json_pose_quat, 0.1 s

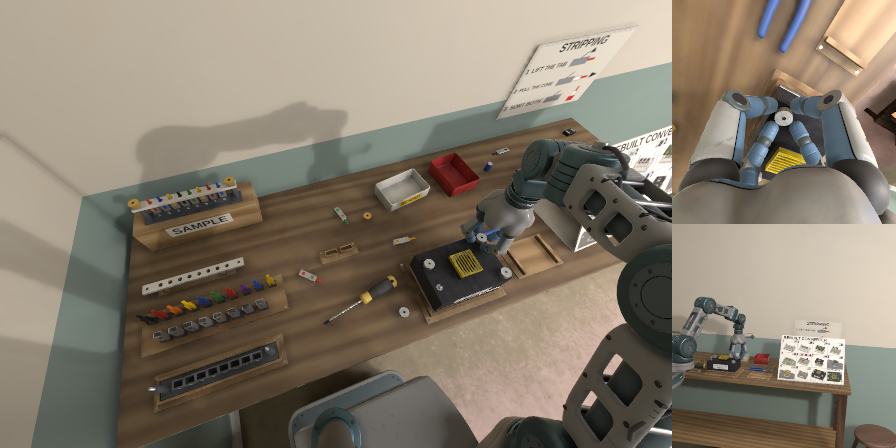R 423 412 105, 0 0 -100, -30 -95 0, 31, tips 0 -25 157, 25 0 157, 0 25 157, -25 0 157. Base. Head 70 58. Camera -36 228 696, 18 50 -85, 94 -34 0
{"arm": {"position": [0.423, 0.412, 0.105], "rotation": [0.001, 0.988, -0.154, -0.001], "gripper": 0.031, "thumb": [0.000, -0.025, 0.157], "index": [0.025, 0.000, 0.157], "middle": [0.000, 0.025, 0.157], "ring": [-0.025, 0.000, 0.157]}, "base": [0.000, 0.000, 0.000], "head": [1.220, 1.012]}

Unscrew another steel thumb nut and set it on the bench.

{"arm": {"position": [0.423, 0.413, 0.105], "rotation": [0.001, 0.987, -0.160, -0.001], "gripper": 0.024, "thumb": [0.000, -0.020, 0.157], "index": [0.020, 0.000, 0.157], "middle": [0.000, 0.021, 0.157], "ring": [-0.021, 0.000, 0.157]}, "head": [1.219, 1.012]}
